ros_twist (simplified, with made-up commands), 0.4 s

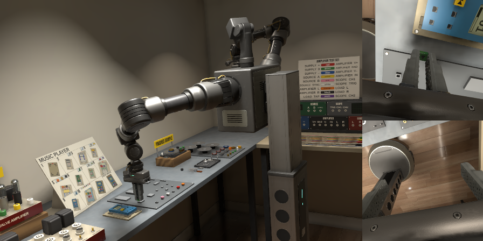R 305 -465 436, 0 0 -100, 0 -100 0, 110. L 388 457 52, 0 0 -100, 100 4 0, 11. Base. Camera -643 1603 623, 55 -82 -16, -83 -55 -9

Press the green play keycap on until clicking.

right_twist: {linear: {x: 0.000, y: 0.000, z: 0.000}, angular: {x: 0.00, y: 0.00, z: 0.00}}
right_gripper: {position: 0.110}
left_twist: {linear: {x: 0.050, y: 0.121, z: -0.017}, angular: {x: 0.00, y: 0.00, z: 0.00}}
left_gripper: {position: 0.004}
cmd_vel: {linear: {x: 0.000, y: 0.000}, angular: {z: 0.000}}
